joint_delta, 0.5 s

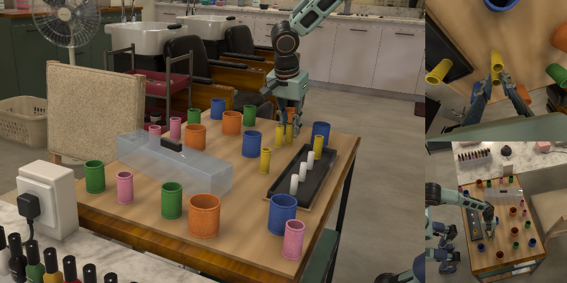R joints 26 38 19 104 -44 49 122, 495 -192 56, -6 -34 -94, 98 -18 0, 23. Torso joints 305. Base. Camera 231 885 443, 40 -84 -37, -90 -44 4

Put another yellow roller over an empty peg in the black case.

R517476526509502517488477
